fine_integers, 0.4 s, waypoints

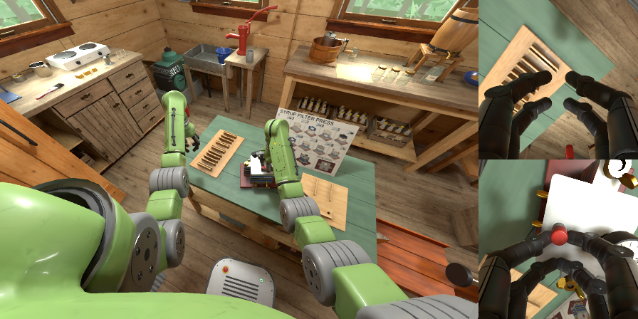R 586 -6 151, 0 1 -100, 87 49 0, 11, tips 19 -12 146, 18 15 145, -18 3 146, -18 -7 146. L 564 382 219, 0 0 -100, -46 89 0, 14, tips 18 15 146, 18 -15 146, -18 -15 147, -18 15 147. Base. Camera 107 20 834, 58 14 -80, 24 -97 0
58557,-649,15134,-15890,-27045,-67,1135,1872,-1186,14558,1842,1549,14504,-1842,271,14557,-1842,-652,14563,56387,38188,21949,-7382,30535,-18,1426,1848,1497,14627,1842,-1528,14648,-1842,-1537,14670,-1842,1464,14670,0,0,0

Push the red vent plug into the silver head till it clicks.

58477,-710,14761,-15915,-27072,-64,0,1872,330,13853,1742,-631,13608,-1842,-2126,13058,-1842,1850,13164,56338,38168,21973,-7381,30531,-17,1430,1849,1436,14627,1842,-1599,14702,-1842,-1513,14662,-1842,1450,14599,-7,4,3
